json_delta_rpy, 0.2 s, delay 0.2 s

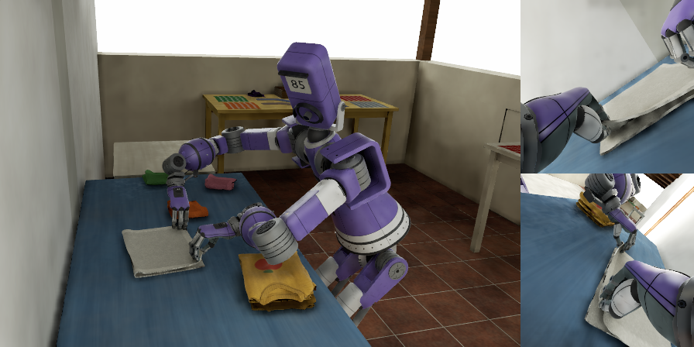R 514 -195 829, 4 0 -100, -6 100 0, 0, tips 17 41 123, 23 56 125, 4 56 126, -13 50 122. L 493 29 831, 49 3 -87, -87 -6 -49, 0, tips 11 -46 122, 19 -54 125, 3 -55 125, -13 -49 122. Base. Camera 689 1336 1560, -27 -91 -32, -96 27 5

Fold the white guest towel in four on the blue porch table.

{"right": {"rotation": {"roll": -0.1, "pitch": -0.2, "yaw": -0.2}}}
